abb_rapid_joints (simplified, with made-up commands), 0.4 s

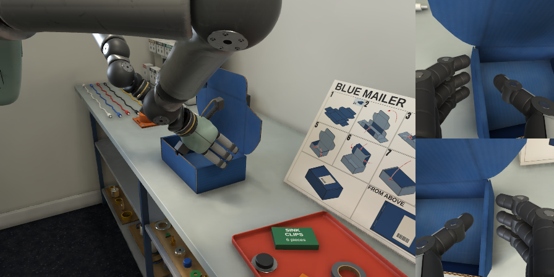R joints 92 44 -126 128 -20 -58 -134, 529 -114 906, 71 21 -67, 15 -98 -14, 28, tips 0 -23 144, 23 22 146, 0 22 146, -23 22 146. L joints 91 46 -125 128 -18 -57 -138, 531 119 909, 71 -22 -67, -16 -98 15, 29, tips 0 20 144, 23 -26 147, 0 -26 147, -23 -27 146. Torso joints 756. Base. Camera 142 -783 1265, 43 82 -39, 89 -46 0
T_ROB_R: MoveAbsJ [91.7,43.9,-126.3,128.1,-20.2,-57.8,-133.8], v10, fine, tool0;
T_ROB_R: g_MoveTo 28.2;
T_ROB_R: Set_thumb [0.0,-23.4,143.8];
T_ROB_R: Set_index [23.0,22.3,146.3];
T_ROB_R: Set_middle [0.0,22.5,146.2];
T_ROB_R: Set_ring [-23.0,21.9,145.9];
T_ROB_L: MoveAbsJ [90.7,46.3,-125.2,128.5,-18.3,-56.9,-137.7], v10, fine, tool0;
T_ROB_L: g_MoveTo 28.9;
T_ROB_L: Set_thumb [0.0,20.2,144.0];
T_ROB_L: Set_index [23.0,-26.2,146.9];
T_ROB_L: Set_middle [0.0,-26.3,146.7];
T_ROB_L: Set_ring [-23.0,-26.6,146.4];
Set_torso [756.4];
Set_base [0.0,0.0,0.0];

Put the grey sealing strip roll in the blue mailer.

T_ROB_R: MoveAbsJ [95.4,35.6,-115.1,128.7,-65.0,-48.2,-81.2], v150, fine, tool0;
T_ROB_R: g_MoveTo 60.6;
T_ROB_R: Set_thumb [0.0,-41.3,144.4];
T_ROB_R: Set_index [23.0,39.3,146.4];
T_ROB_R: Set_middle [0.0,39.6,146.3];
T_ROB_R: Set_ring [-23.0,39.3,146.1];
T_ROB_L: MoveAbsJ [94.9,40.9,-115.8,130.1,-56.5,-50.0,-95.3], v100, fine, tool0;
T_ROB_L: g_MoveTo 29.9;
T_ROB_L: Set_thumb [0.0,23.9,144.3];
T_ROB_L: Set_index [23.0,-23.3,146.3];
T_ROB_L: Set_middle [0.0,-23.4,146.7];
T_ROB_L: Set_ring [-23.0,-23.6,146.4];
